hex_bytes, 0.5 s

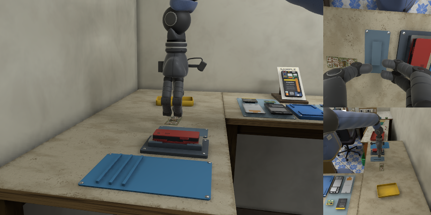R 40 196 759, 0 100 -1, -20 -1 -98, 20, tips 0 -23 158, 15 20 160, -15 20 160. Camera 251, 0 23 97, 100 -1 0

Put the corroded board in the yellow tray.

73634A8D3800800801ECF8008397ED8007CA7F28007C67F1
